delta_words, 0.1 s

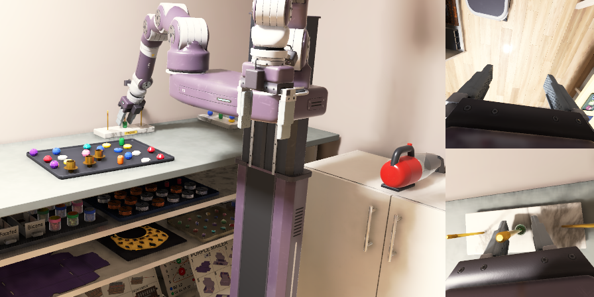R -382 481 2111, -38 84 37, 69 -1 72, 42. L 92 225 999, 0 100 0, 69 0 -73, 94. Base. Camera 534, 1 26 96, 100 -5 0

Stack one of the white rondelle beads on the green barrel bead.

R right 0 L right 0 tipaway 0 B500500500
